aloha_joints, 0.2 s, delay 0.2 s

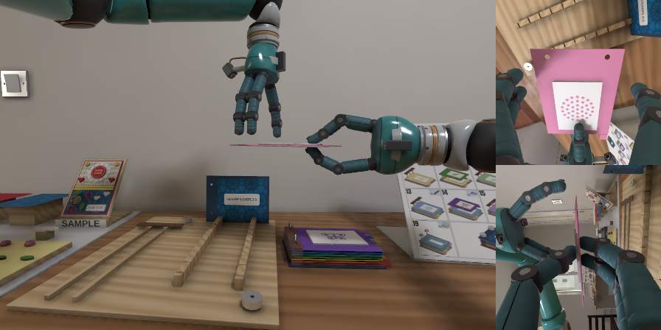R joints 90 3 -7 39 103 -76 100, 586 203 214, -22 98 1, 0 1 -100, 0, tips 0 -9 145, 12 8 146, -12 8 146. L joints 122 74 -79 80 -75 100 42, 567 299 246, 0 -1 -100, 99 13 0, 126, tips 0 73 146, 12 -72 147, -12 -71 147. Torso joints 400. Base. Head 36 4. Camera 172 53 212, 81 58 -8, 58 -81 0
[2.123, 1.289, -1.373, 1.400, -1.304, 1.738, 0.740, 1.00, 0.000, 0.073, 0.146, 0.012, -0.072, 0.147, -0.012, -0.071, 0.147, 1.572, 0.054, -0.118, 0.681, 1.804, -1.334, 1.742, 0.00, 0.000, -0.009, 0.145, 0.012, 0.008, 0.146, -0.012, 0.008, 0.146, 0.400, 0.000, 0.000, 0.000, 0.620, 0.077]

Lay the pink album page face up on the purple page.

[2.104, 1.293, -1.383, 1.453, -1.334, 1.699, 0.819, 1.00, 0.000, 0.073, 0.146, 0.012, -0.071, 0.147, -0.012, -0.072, 0.147, 1.572, 0.054, -0.118, 0.680, 1.804, -1.334, 1.740, 0.00, 0.000, 0.003, 0.140, 0.012, -0.001, 0.143, -0.012, -0.001, 0.142, 0.400, 0.000, 0.000, 0.000, 0.619, 0.077]
